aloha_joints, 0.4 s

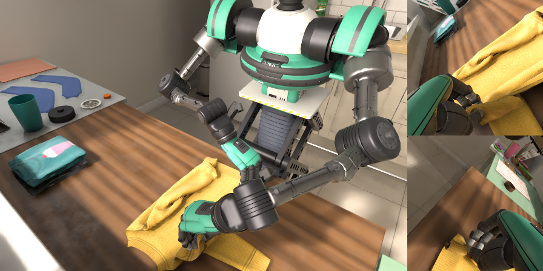R joints 49 23 -61 108 63 -67 -24, 378 92 32, 1 8 -100, 0 100 8, 0, tips 16 44 122, 23 57 126, 5 53 124, -12 49 122, -28 51 110. L joints 67 24 -46 59 84 -81 -66, 606 119 50, 0 -1 -100, -7 100 -1, 0, tips 17 -45 122, 23 -59 126, 3 -56 124, -12 -52 122, -28 -54 109. Torso joints 218. Base. Camera 874 333 563, -64 -51 -58, -63 78 0
[1.164, 0.420, -0.800, 1.029, 1.463, -1.414, -1.149, 0.00, 0.017, -0.045, 0.122, 0.023, -0.059, 0.126, 0.003, -0.056, 0.124, -0.012, -0.052, 0.122, -0.028, -0.054, 0.109, 0.851, 0.407, -1.057, 1.892, 1.107, -1.175, -0.425, 0.00, 0.016, 0.044, 0.122, 0.023, 0.057, 0.126, 0.005, 0.053, 0.124, -0.012, 0.049, 0.122, -0.028, 0.051, 0.110, 0.218, 0.000, 0.000, 0.000]

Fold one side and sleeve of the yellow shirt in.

[1.181, 0.414, -0.798, 0.938, 1.484, -1.466, -1.282, 0.00, 0.019, -0.066, 0.110, 0.020, -0.041, 0.119, 0.005, -0.050, 0.121, -0.012, -0.052, 0.122, -0.028, -0.054, 0.109, 0.878, 0.356, -1.087, 1.851, 1.076, -1.210, -0.391, 0.00, 0.019, 0.068, 0.110, 0.020, 0.038, 0.118, 0.004, 0.047, 0.121, -0.012, 0.050, 0.122, -0.028, 0.052, 0.110, 0.218, 0.000, 0.000, 0.000]
